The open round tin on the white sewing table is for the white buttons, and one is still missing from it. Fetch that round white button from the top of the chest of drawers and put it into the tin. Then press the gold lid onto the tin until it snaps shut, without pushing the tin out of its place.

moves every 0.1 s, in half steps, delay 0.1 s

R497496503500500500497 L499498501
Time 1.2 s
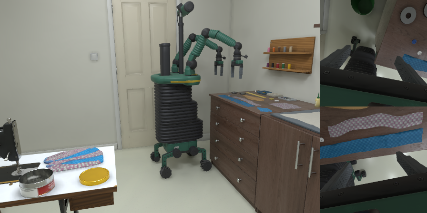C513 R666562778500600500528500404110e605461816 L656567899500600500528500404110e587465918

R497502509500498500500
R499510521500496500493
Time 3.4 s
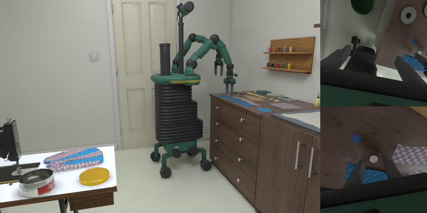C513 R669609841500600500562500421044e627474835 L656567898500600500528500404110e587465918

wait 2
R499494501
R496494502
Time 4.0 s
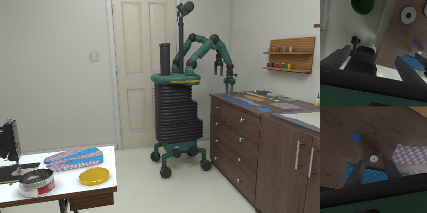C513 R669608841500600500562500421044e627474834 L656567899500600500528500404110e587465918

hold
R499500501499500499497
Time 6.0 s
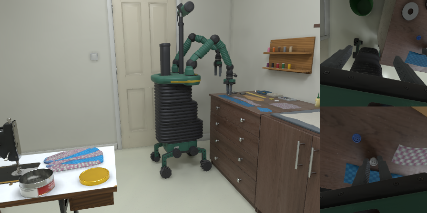C513 R669608842500600500563500423021e627474835 L654569903500600500515500401103e586464920

R477460555499458501500 L469522569500554500495
R473470565499452501500 L469522569500554500500
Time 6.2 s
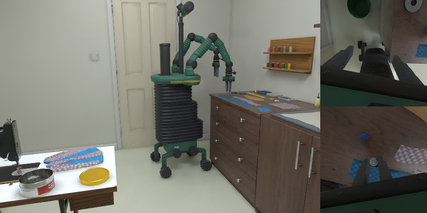C513 R668603844500600500567500426021e623470836 L651571908500600500501500400098e584463924

R473476568500450500500 L469524569500556500495
R471476569500450500500 L468524566500556500500
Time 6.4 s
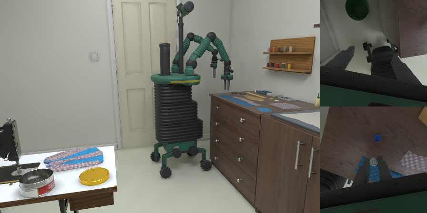C513 R666600850500600500579500438021e620468838 L648574915500600500480500402093e583462927

R469476569500450500500 L468522566501556499495
R471476569500450500500 L467522568501556499500
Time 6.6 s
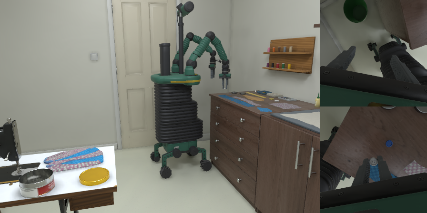C513 R662597859500600500591500458021e618467840 L644577924500600499456499410088e582461930

R471476569501450501500 L467522568501554501494
R473476570501452501500 L470524568501554501500
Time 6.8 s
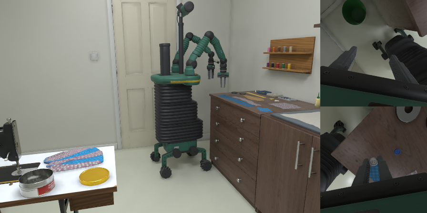C513 R660595865501600499596499471021e616466842 L642579929500600499442500418083e581461933

R471476569500452500500 L470524568500556500496
R473478565500454500500 L470522565501554499500
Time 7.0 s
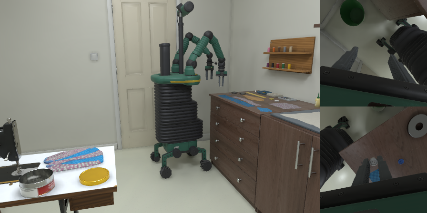C513 R656592874500600500600500494021e615465843 L638583939500600500424500435077e580461937

R475480559500458500500 L471520558501548499500
R482484543500468500500 L478514545500538500500
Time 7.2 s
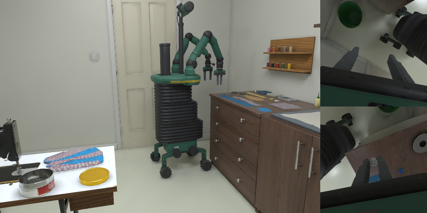C513 R653590881500600499599500511021e613465845 L635586946500600499412500452073e580461940

R487488529501478501500 L486508530500526500500
R493494513501490501500 L492502514503514500500
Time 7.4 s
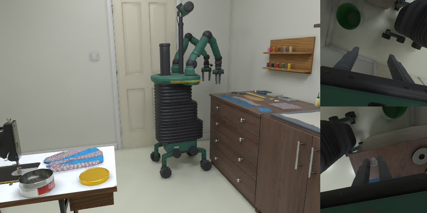C513 R652589886501600499598500522021e613465847 L633587950500600499407500463073e579462943

L496498502503504500497
hold
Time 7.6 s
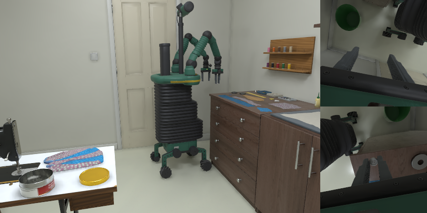C513 R650588888500600499596500528021e613465847 L631588953500600499404500472073e579462944

R499496499 L499498499
hold
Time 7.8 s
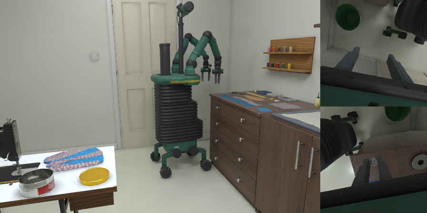C513 R650588888500600500596500528021e613465847 L631588953500600500404500472070e579462944

hold
L499496499
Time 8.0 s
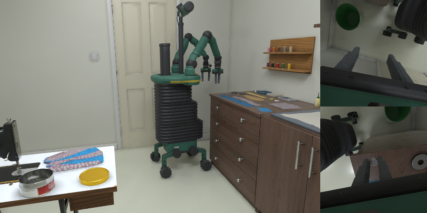C513 R650588888500600500596500528021e613465847 L631588953500600500404500472070e579462944

hold
hold
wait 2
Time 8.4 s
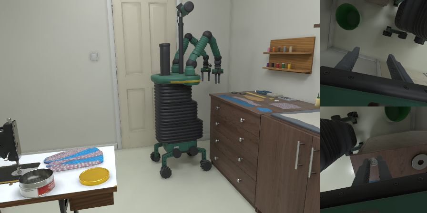C513 R651588888500600500596500528021e613465847 L631588953500600500404500471070e579462944

R497498497 L499496499
R498498496 L497494497
hold
R499498499
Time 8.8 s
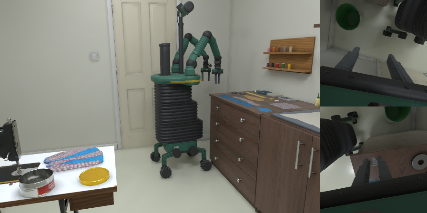C513 R650588888500600500596500528021e613465847 L631588953500600500404500471070e579462944

hold
hold
B499499502
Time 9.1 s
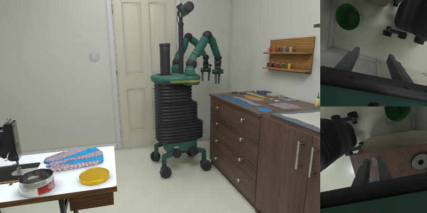C513 R650588888500600500596500528021e613465847 L631588953500600500404500471070e579462944

B495498506
B491496512
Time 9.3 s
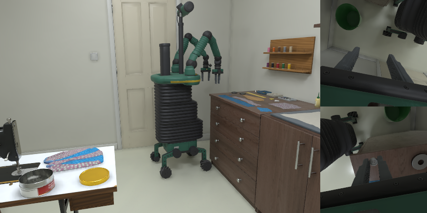C513 R650588888500600500596500528021e613465847 L631588953500600500404500471070e578462944

B486493519
B481490526
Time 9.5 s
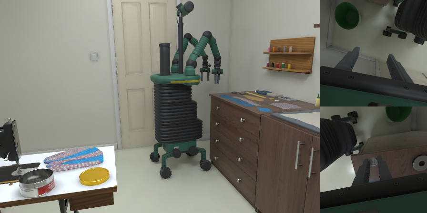C513 R649588889500600499595501530021e612465847 L628588953500600500405500470070e576462943

B476488533
B472486539
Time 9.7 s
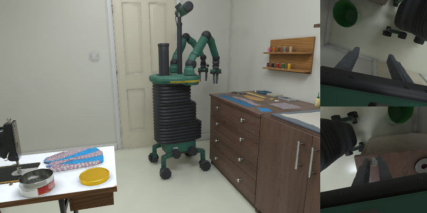C513 R645588890500600499594500534021e610465846 L622588953500600500406500466070e569462941

B467483544
B463481550
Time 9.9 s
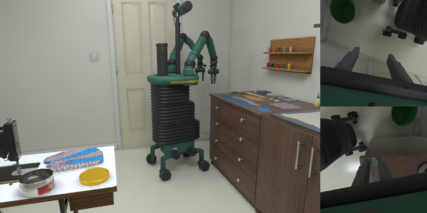C513 R639588891500600499592500539021e606465845 L612588953500600500408500460070e560462938

B460479555
B457477560
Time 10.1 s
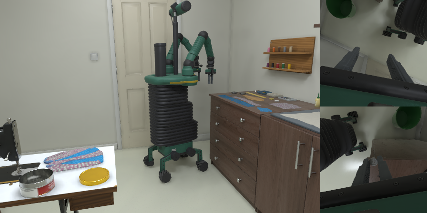C513 R630588892500600499589500546021e602465844 L599588952500600500412500453070e549462932

B454475564
B451473568
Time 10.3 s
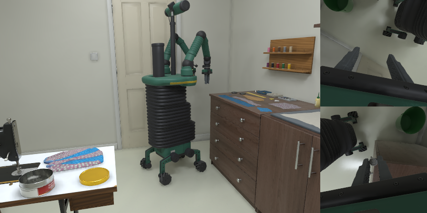C513 R621588892500600499584500554021e597465841 L584588949500600500416500445070e536462925

B448471572
B446470575
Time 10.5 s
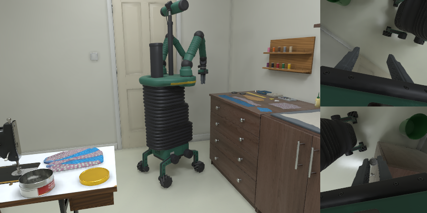C513 R610588891500600499578500563021e591465838 L567588944500600500423500437070e522462915

B445469577
B444468579
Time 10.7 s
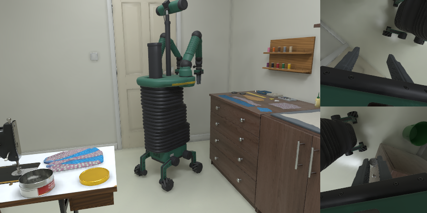C513 R598588889500600499570500572021e586465834 L549588936500600500431500428070e508462902

B442468581
B441468582
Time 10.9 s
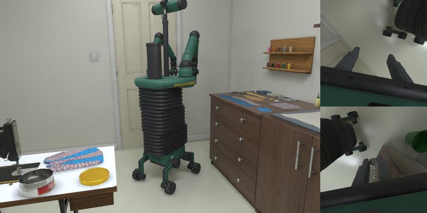C513 R589588886500600499563500578021e580465829 L536588928500600500437500422070e495462887

B442467582
B442467582
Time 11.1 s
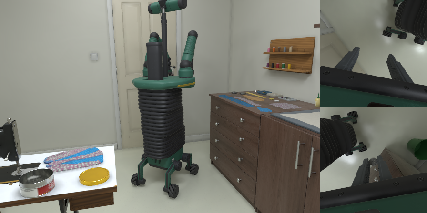C513 R573588879500600499550500587021e575465823 L515588913500600500451500413070e483462870

B442467581
B443468579
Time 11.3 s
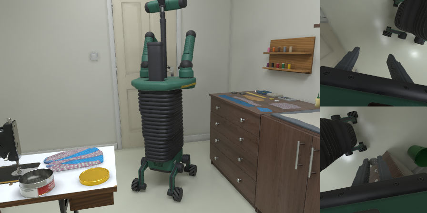C513 R562588872501600499538500592021e571465817 L499588898500600500462500407070e474462851

B445469577
B446470575
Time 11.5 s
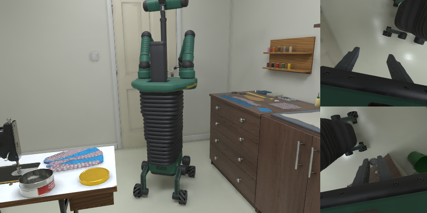C513 R552588864501600500526500596021e568465810 L487588881500600500474500403070e467462832

B448472572
L501498499 B451473569
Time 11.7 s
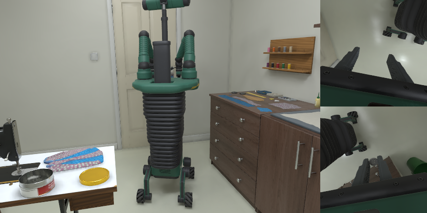C513 R544588855501600500515500599021e566465804 L477588865500600500486500401070e463462813

B454474565
B456476561
